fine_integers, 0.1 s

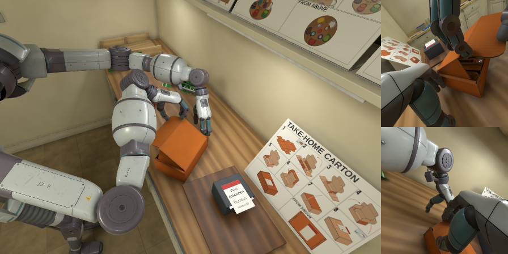R 696 37 1027, 13 -1 -99, 99 -1 13, 46, tips 22 25 153, 30 91 154, 6 91 154. L 827 45 913, -7 -1 -100, -13 99 0, 77, tips 21 -10 153, 30 -109 154, 6 -106 154. Base. Camera 594 -669 1659, 18 69 -70, 97 -23 2
69645,3719,102671,21646,21407,1339,4567,2179,2496,15265,3019,9106,15425,586,9101,15432,82701,4521,91260,2061,-30682,77,7740,2123,-974,15312,2994,-10874,15414,598,-10635,15442,0,0,0

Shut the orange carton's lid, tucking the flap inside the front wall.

69656,3681,102631,21646,21406,1347,4588,2159,2467,15259,3016,9107,15422,590,9111,15436,82671,4470,91172,1949,-30694,60,7758,2119,-968,15311,3067,-10797,15495,596,-10675,15453,2,-18,-4
